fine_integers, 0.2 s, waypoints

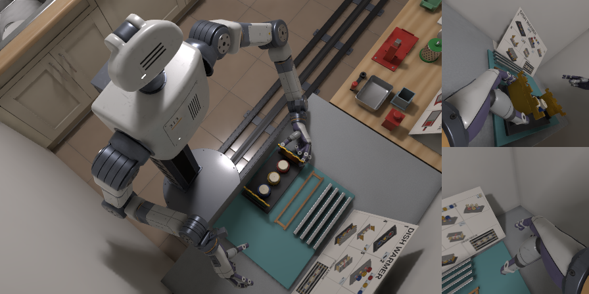R 472 -245 206, 57 42 -70, 58 -82 -2, 96, tips 15 -11 123, 23 104 125, 7 105 125, -10 40 66, -22 39 60. L 403 199 58, -10 -99 -12, -99 11 0, 86, tips 14 5 125, 23 -96 126, 6 -96 126, -10 -43 56, -22 -42 51. Base. Camera 510 -263 1421, -25 24 -94, 84 54 -9
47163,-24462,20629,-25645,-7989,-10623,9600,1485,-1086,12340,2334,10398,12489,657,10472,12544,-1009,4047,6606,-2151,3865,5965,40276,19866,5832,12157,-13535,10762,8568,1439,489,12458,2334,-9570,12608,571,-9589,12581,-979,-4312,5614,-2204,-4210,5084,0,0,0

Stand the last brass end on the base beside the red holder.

47128,-24462,20668,-25644,-7990,-10625,9600,1484,-1107,12389,2329,10405,12519,661,10486,12543,-1012,4055,6616,-2127,3862,5968,40273,19898,5889,12147,-13548,10749,8696,1435,696,12456,2331,-9774,12655,570,-9791,12578,-988,-4327,5602,-2172,-4213,5075,2,20,-2
